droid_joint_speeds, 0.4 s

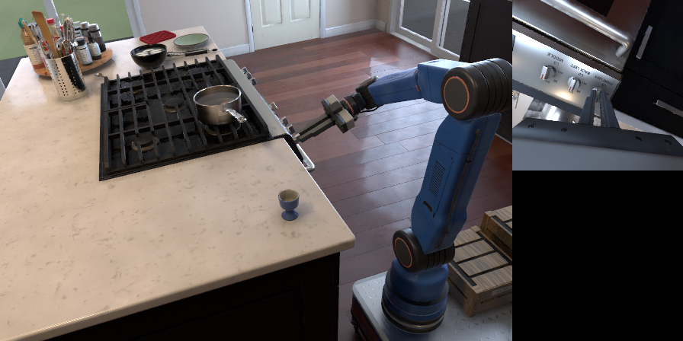R joints 90 -13 132 71 80 46, 522 -435 871, 93 0 -37, -11 96 -27, 12. Camera 954 718 1603, -18 -80 -57, -95 29 -10

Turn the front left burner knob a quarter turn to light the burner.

[0.00, 0.00, 0.00, 0.01, 0.00, -1.67, 1.00]
